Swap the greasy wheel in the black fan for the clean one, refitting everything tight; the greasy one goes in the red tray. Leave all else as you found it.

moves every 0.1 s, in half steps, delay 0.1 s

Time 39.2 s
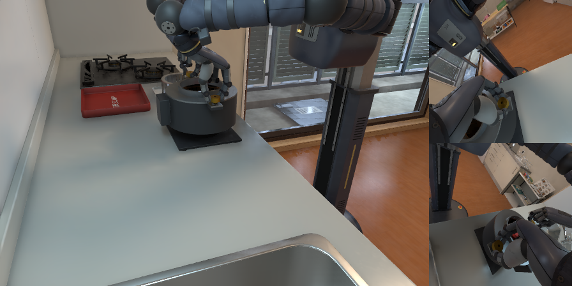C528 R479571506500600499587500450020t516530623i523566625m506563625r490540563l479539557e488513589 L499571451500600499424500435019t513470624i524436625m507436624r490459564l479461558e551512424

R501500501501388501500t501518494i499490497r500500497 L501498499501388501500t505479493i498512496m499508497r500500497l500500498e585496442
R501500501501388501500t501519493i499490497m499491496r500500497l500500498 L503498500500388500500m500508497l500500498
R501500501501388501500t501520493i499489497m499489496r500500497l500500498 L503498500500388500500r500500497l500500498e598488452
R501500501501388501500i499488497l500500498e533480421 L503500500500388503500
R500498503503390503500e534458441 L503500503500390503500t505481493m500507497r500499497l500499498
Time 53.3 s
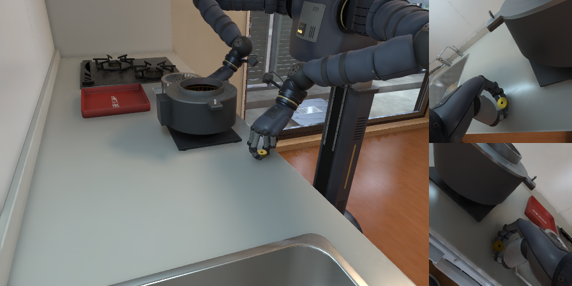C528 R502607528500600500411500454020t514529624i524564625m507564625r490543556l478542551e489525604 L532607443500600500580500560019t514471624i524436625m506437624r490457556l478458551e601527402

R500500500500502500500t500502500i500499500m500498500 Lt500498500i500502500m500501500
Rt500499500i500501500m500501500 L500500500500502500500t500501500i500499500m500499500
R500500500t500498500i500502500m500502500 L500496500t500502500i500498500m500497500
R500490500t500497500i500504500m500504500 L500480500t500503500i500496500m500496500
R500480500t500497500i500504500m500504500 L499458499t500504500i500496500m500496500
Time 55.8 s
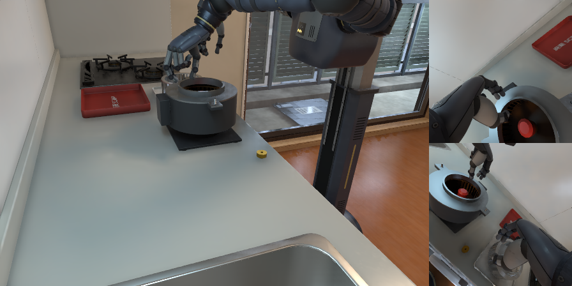C528 R496561539500600500414500449032t515523624i524570625m507571626r490540566l478539560e503498631 L476564473501600500594499534033t515477624i524430625m506429626r490460566l479461559e555506422

R501500499 L500502497501500501500
hold
L501502499t500497501i500505500m500505500
R499500501 L500518500t500496501m500506500
L501536499t500496500
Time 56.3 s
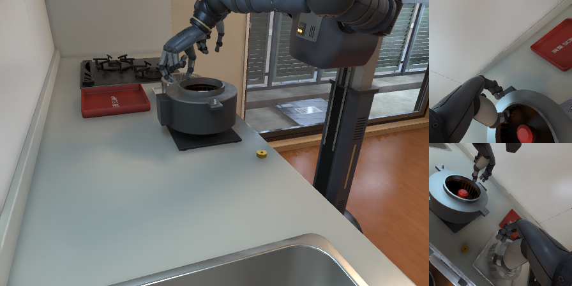C528 R496560540500600500414500448032t515523624i524570625m507571626r490540566l478539560e503498632 L474565473500600500594500533029t515476624i524432626m506431626r490460566l479461559e554508423

L503540497t500496499i499502499m500503499
L503530497t500498500i500501500m500501500
L501516499
hold
hold
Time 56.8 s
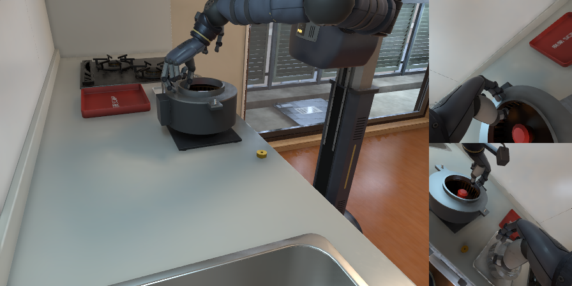C528 R496560540500600500414500448032t515523624i524570625m507571626r490540566l478539560e503498632 L475572473500600500594500533022t515472625i524435625m506435626r490460566l479461559e553511422

hold
L499500501t500495500i500505500m500505500e497494503
Lt500494500e497494503
L500500503t500494500i500506500m500506500
Lt500494500i500506500m500506500
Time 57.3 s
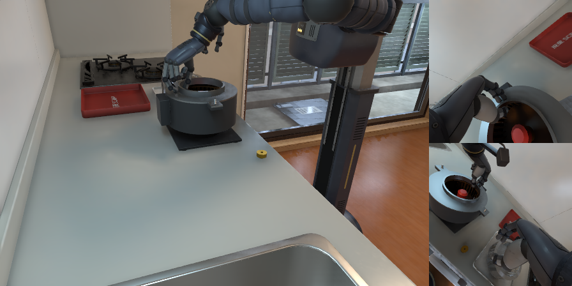C528 R496560540500600500414500448032t515523624i524570625m507571626r490540566l478539560e503497632 L474572473500600500594500533013t515467625i524440626m506439626r490460566l479461559e553510423

Lt500495500i500506500m500506500
Lt500494500i499506500m500506500
Lt500494500i499506500m500505500
Lt501489496i499506498m500505497
L500500500t504468483i496516492m499515491r500499498l500500498
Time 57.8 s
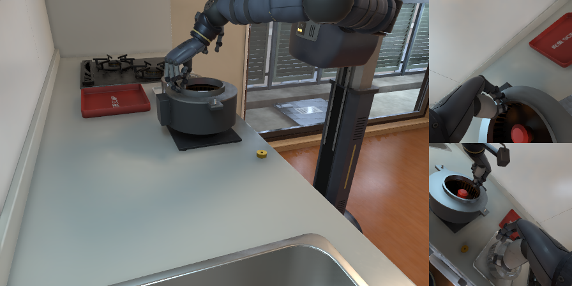C528 R496560540500600500414500448032t515523624i524570625m507571626r490540566l478539560e503497632 L474572473500600500594500533000t515461625i524447626m506447626r490460566l479461559e553510423

L500492500t508452465i493525485m497523483r500500497
L500480500t510449459i493527482m499526481r500500497l501500497
L500468500i493528482r500500497
L500460500t509450460r500500497l501499498
L500456500r500500497l500500498
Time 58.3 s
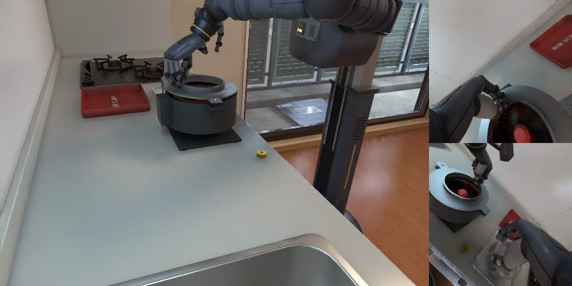C528 R496560540500600500414500448032t515523624i524570625m507571626r490540566l478539560e503497632 L474567473500600500594500533000t516458624i524448625m506448625r490460562l479461556e554508423

L500462500r500500497l500500498
L501476501
Lr500499497l500499498
hold
hold
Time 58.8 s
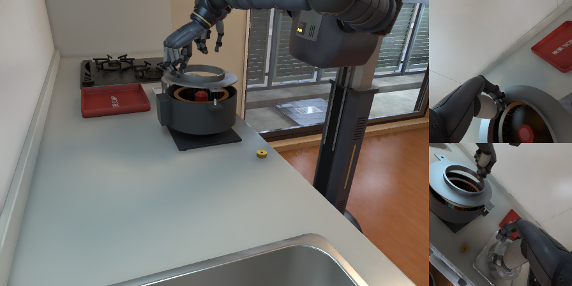C528 R496560540500600500414500448032t515523624i524570625m507571626r490540566l478539560e503497632 L474562473500600500594500533000t516458624i524448625m506448625r490459558l479460553e554506423

L504496479501500496500r499499499l500499499e513494493
L506492456503500494500e526496481
L508490430504500496500e537504472
L510490416505500494500r500499499l500499499e550504465
L514494401
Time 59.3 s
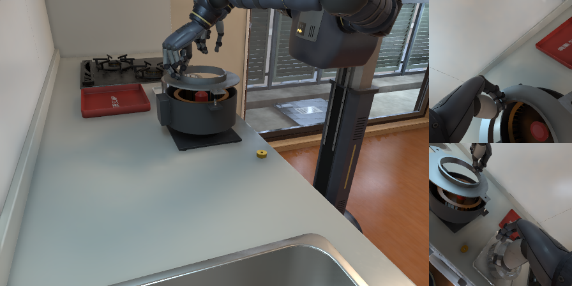C528 R496560540500600500414500448032t515523624i524570625m507571626r490540566l478539560e503498632 L476561463503600502594497533000t516458624i524448625m506448625r490458557l478459552e559506419

L514494395
L515498391
L515498391e553510473
L515500391e549510477
L515500391e546512480
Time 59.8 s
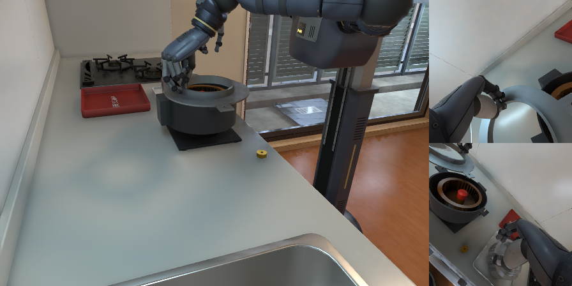C528 R496560540500600500414500448032t515523624i524570625m507571626r490540566l478539560e503498632 L480560431504600503594495533000t516458624i524448625m506448625r490458556l478458551e577510409

L515502391e539512485
L517504392
L515518399
L513540410
L507570443499500499500
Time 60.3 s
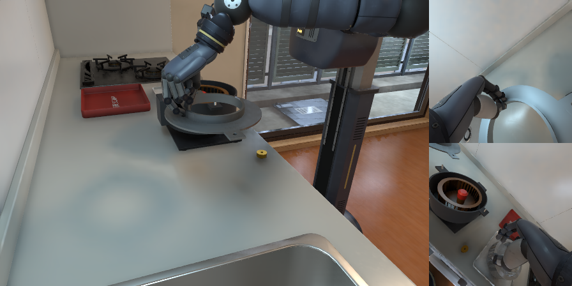C528 R496560540500600500414500448032t515523624i524570625m507571626r490540566l478539560e503498632 L483563406504600503594495533000t516458624i524448625m506448625r490458556l478458551e584514406

L504594476e500530497
L501606496t508450461m498526482r500499500e494528500
L501604501e490528502
L500590503
L500570503
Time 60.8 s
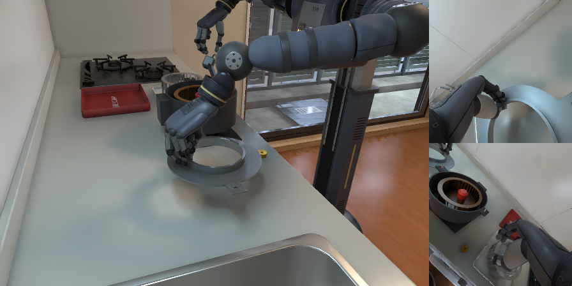C528 R496560540500600500414500448032t515523624i524570625m507571626r490540566l478539560e503498632 L484589401504600502594495533000t515458624i524448625m506448625r490457556l478458551e584522405

L501554501
L501540501
L501528501
L500522503
L500520500
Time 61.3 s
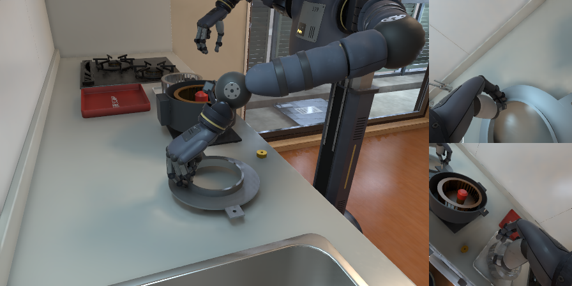C528 R496560540500600500414500448032t515523624i524570625m507571626r490540566l478539560e503498632 L484601401504600502594495533000t515458624i524448625m506448625r490457556l478458551e582527406

L500518500
L500518500
L501516501
L501510501
hold
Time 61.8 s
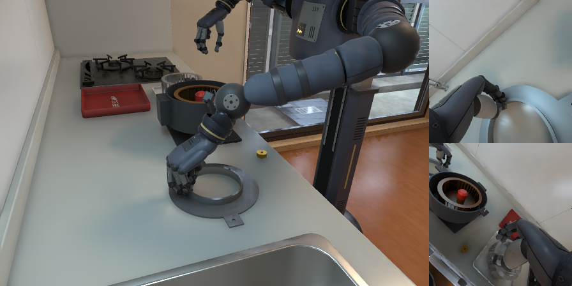C528 R496560540500600500414500448032t515523624i524570625m507571626r490540566l478539560e503498632 L484607401504600502594495533000t515458624i524448625m506448625r490457556l478458551e581530406

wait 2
Lt502471485i496515493m499514492
L500498500t500499500i500501500m500501500
L500484500t500501500i501499500m500499500
L501466501500502500500t500502500i502498500m500497500e506482497
L502442504500506500500t500502499i501496500m500496500e513470495
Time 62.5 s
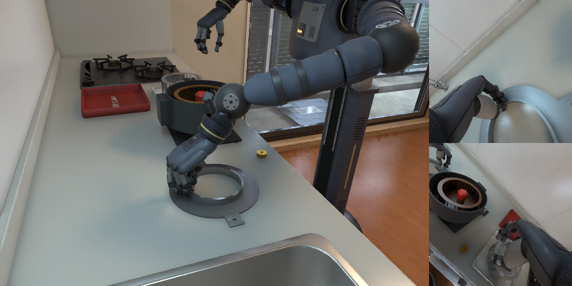C528 R496560540500600500414500448032t515523624i524570625m507571626r490540566l478539560e503498632 L484606401504600502594495533000t515461625i523446626m506447625r490457556l478458551e581529406

L502428507500514500500t500507499i500492500m500492500r500501502l500501501
L500424517500540500500t500515500i500484500m500485500r500500504l501502505
L501426525501566499500t500521500i500478500m500479500r500501504l500501503
L502422530501580499500t500518501m500483500r500503504l501502505
L501418534501588499500r500502504l501501504
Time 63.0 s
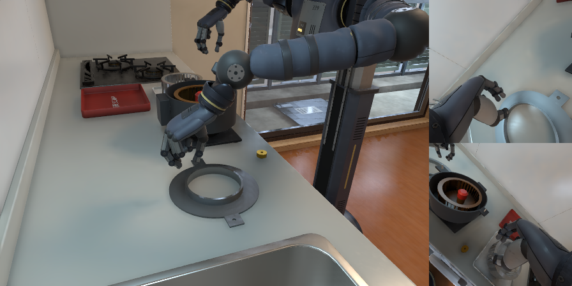C528 R496560540500600500414500448032t515523624i524570625m507571626r490540566l478539560e503497632 L484588404505600501600495506030t515475624i523429625m506430625r490458560l478460554e584523405

L501416540501594499500t500504500i500498500r500501505
L503416544501598499500l500500502
L503426549501598499500e437482526
L503442558501598499500l500500501e423480532
L505460568503598497500e423484540
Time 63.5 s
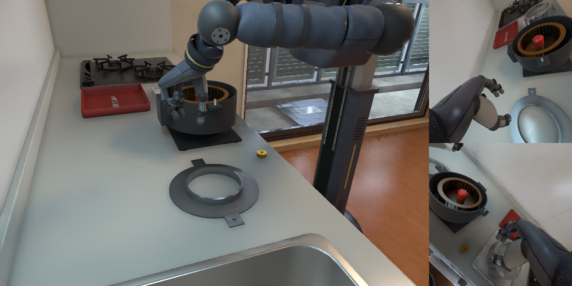C528 R496560540500600500414500448032t515523624i524570625m507571626r490540566l478539560e503498632 L485565416505600497564495423050t515485624i524421625m506421625r490460566l479461559e571520410

L507476578504598498500
L507494586503598497500
L507504592501598499500
L507514595501598499500e434502553
L507514597503596497500e438500557
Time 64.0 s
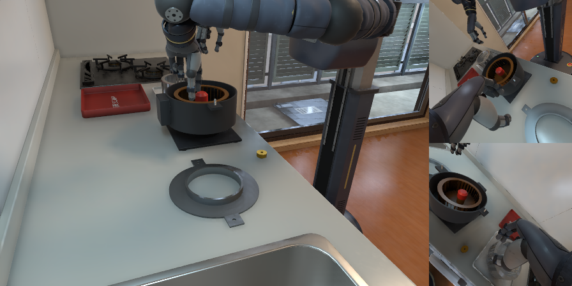C528 R496560540500600500414500448032t515523624i524570625m507571626r490540566l478539560e503498632 L486561435502600496488497401050t515486624i524421625m506421625r490460566l479461559e555520420

L507514597504596498500e438500560
L507514597503596500500e444480562
L507512597503596500500e450454568
L507510597503596500500e451448575
L508510590504590498500e458466571
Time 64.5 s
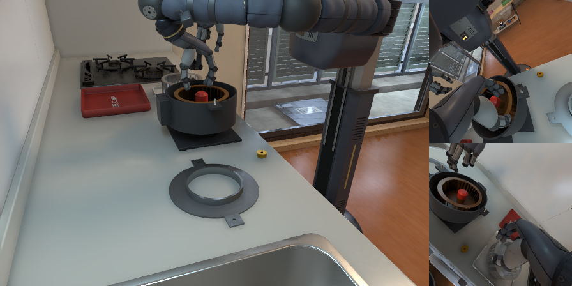C528 R496560540500600500414500448032t515523624i524570625m507571626r490540566l478539560e503498632 L488565461500600498415499447050t515486624i524421625m506421625r490460566l479461559e540515436

L507510580503582500500e466480562
L504508556503558500500e477488545
L502502524501528499500
L502500504
hold
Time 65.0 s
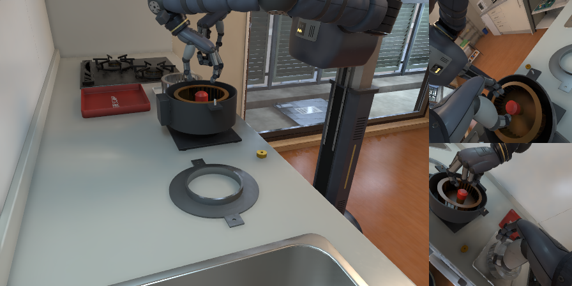C528 R496560540500600500414500448032t515523624i524570625m507571626r490540566l478539560e503498632 L490567479500600500400500506050t515486624i524421625m506421625r490460566l479461559e533509449

hold
L500524500t500497500i500502500m500501500
L500548500t500490499i500505499m500504499r500500499l500500499
L500556500t500496500i500502500m500502500r499500500l501500500
L500550500t500502500i500499500r500500501
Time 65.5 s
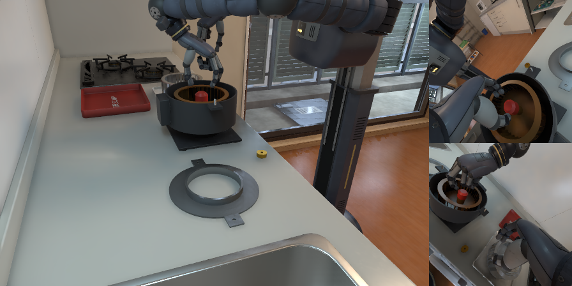C528 R496560540500600500414500448032t515523624i524570625m507571626r490540566l478539560e503498632 L490573479501600500400501505041t515480624i524424625m506423625r490460565l478461559e532514449

L500538500m500499501r500500501l500500501e497514503
L500528500
hold
L501504501
hold
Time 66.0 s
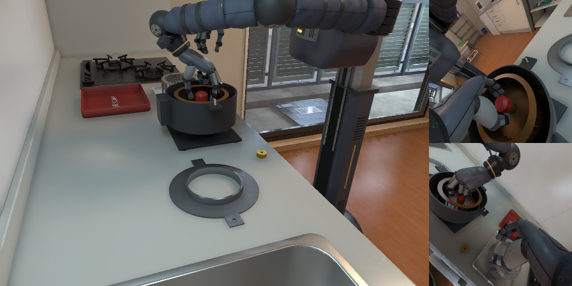C528 R496560540500600500414500448032t515523624i524570625m507571626r490540566l478539560e503498632 L490581479500600500400500505046t515484624i524422625m506422626r490460566l478461560e532517450

hold
Lt500496500i500504500m500505499
L500500500500498500500t500488500i500512500m500512499
Li500512500m500512500
L500500500500496500500t500497500i500501500m500501500
L500500500500496500500t501485496i499504498m500504497r500500498l501500498
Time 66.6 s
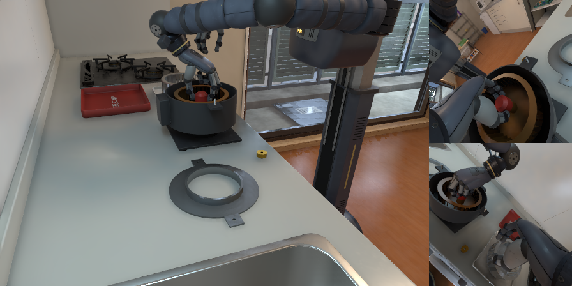C528 R496560540500600500414500448032t515523624i524570625m507571626r490540566l478539560e503498632 L490581479500600500400500504032t515478625i524430626m506431625r490460566l478461560e532517450

L500500500500492500500t503472491i498510497m500510495r500500497
L500500500500480500500t504467488i498514496m500514494r500500497l501500497
L501498499500464500500t504469489r500500497
L503498500500432500500t505467488i498518495m499517494r500500497l501500497e519506465
L503498500500408500500t508468488i498517495r500500497
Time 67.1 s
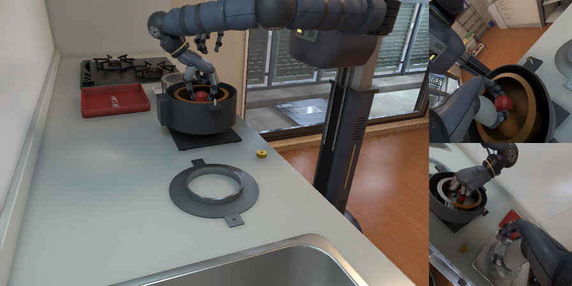C528 R496560540500600500414500448032t515523624i524570625m507571626r490540566l478539560e503498632 L489581479500600500401500489030t512475623i524430625m507430624r490460563l479461557e532518448

L503496500500420500500t511468488r500500497l500500498e531496450
L503494500501446501500t515468488r500499497l500500498
L501494501501472501500
Lt517468488r500499498l500499498
hold
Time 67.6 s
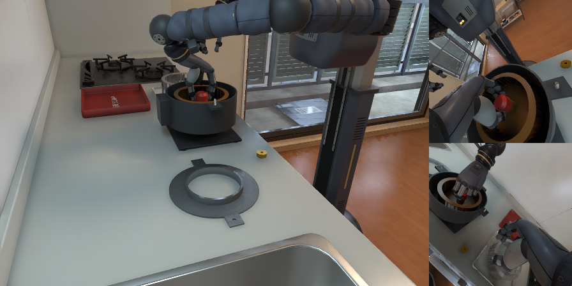C528 R496560540500600500414500448032t515523624i524570625m507571626r490540566l478539560e503498632 L489581479500600500422500437027t509474623i525432625m506432624r490459558l479460553e538518438

hold
L504494498500476500500t512465486i496518495r499499499l500499499
L506494497500454500500t510463485i496519494m500515494
L507494496500452500500m500514494r500499499l500499499
L507494498500460500500r500498499e526492470
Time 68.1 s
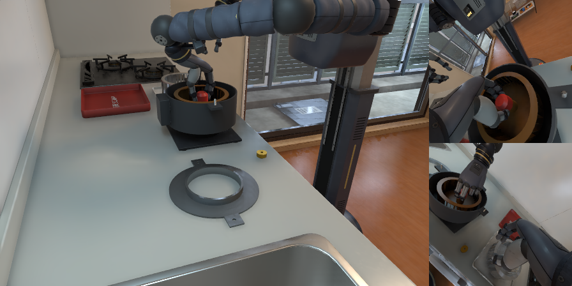C528 R495560540500600500414500448032t515523624i524570625m507571626r490540566l478539560e503498632 L489581479500600500434500425027t516475624i524431625m505434624r490458557l478459552e541518435

L507494498500476500500
hold
Lt507464485i498519494
hold
L507494498500494500500t505473491i498514496m500510496
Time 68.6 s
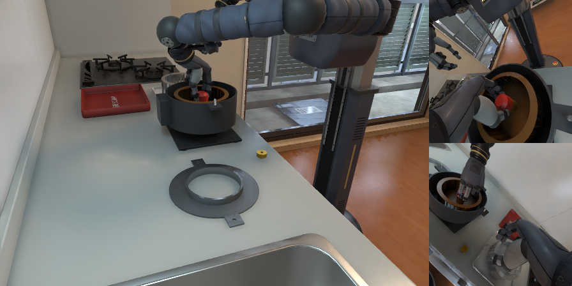C528 R495560540500600500414500448032t515523624i524570625m507571626r490540566l478539560e503498632 L489581479500600500449500414027t516475624i523431625m505434624r490457556l478458551e544518431

L507496498500456500500t502490498i499505499m500504499
L507496498500416500500t501500500i499500500m500501500e559482443
L507496498500394500500t501499500
L506496500500392500500i500501500m500501500e575456447
L504496501501398501500t501492499i500502500m501503499r500503510l501503508
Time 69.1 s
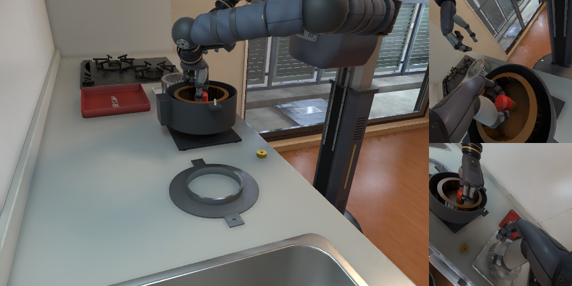C528 R496560540500600500414500448032t515523624i524570625m507571626r490540566l478539560e503498632 L489581479501600499497499400031t515477624i523430625m505432625r490457556l478458551e553515422

L501496501500406503500t501482496i500506498m501508497r500503508l501502506
L500498500500424503500t502475493i499510497m500513495r500501503l501500502e526424505
L501496501501448501500t502474492i499511497m500514494r500500497l501499498
L500496503500462500500t502478494i499508499m500513496
L499496501500468500500t502482495i499506499m500511496r500500497l500500498
